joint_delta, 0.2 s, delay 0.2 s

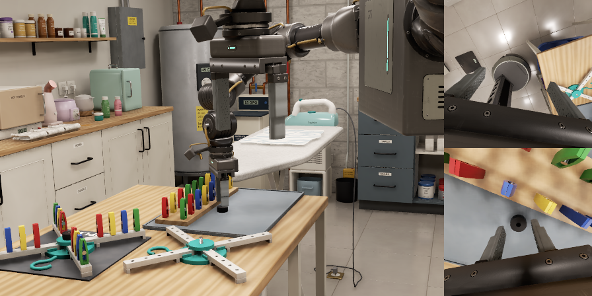R joints 85 60 -119 96 -57 -6 -69, 444 -468 42, 0 0 -100, 26 -97 0, 46. L joints 137 48 -120 136 -73 25 -150, 383 311 355, 0 0 -100, 60 -80 0, 110. Torso joints 838. Base. Camera 400 1124 469, 2 -98 -17, -100 -2 -3

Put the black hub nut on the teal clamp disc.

R476491499479523496490500
